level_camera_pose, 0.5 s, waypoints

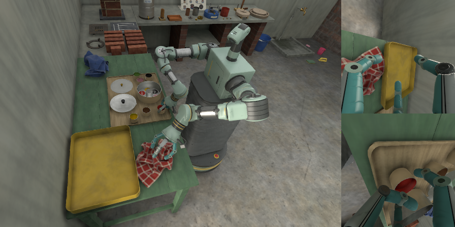R 43 998 895, -42 90 10, -88 -43 21, 66, tips 0 29 102, 41 23 147, -41 24 147. L 15 782 421, -52 69 -51, -31 -70 -64, 80, tips 0 48 147, 42 -24 147, -42 -24 147. Base. Camera 1038, 7 76 65, 100 -9 0
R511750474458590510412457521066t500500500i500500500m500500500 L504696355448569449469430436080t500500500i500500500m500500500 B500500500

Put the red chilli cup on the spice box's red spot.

R511749474457590511413456521042i490496499m510494498 L504695355448569450470430435081
